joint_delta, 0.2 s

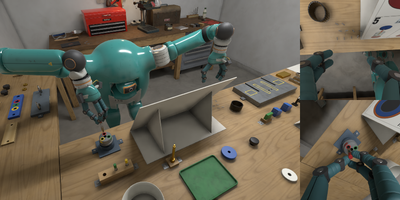R joints 150 84 -94 127 111 -78 20, 429 -162 146, 22 11 -97, 57 79 22, 0, tips 0 -8 145, 12 11 147, -12 2 144. L joints 126 122 -72 120 -63 106 -60, 338 425 159, -1 -1 -100, 0 -100 1, 74, tips 0 46 145, 12 -45 146, -12 -45 146. Torso joints 359. Base. Camera 930 -119 603, -74 25 -62, 33 94 -1

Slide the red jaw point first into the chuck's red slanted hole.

R488502496514477515510500t500509496i500488495m500498499 L500500500500500500500501t500500500i500500500m500500500 B500500500
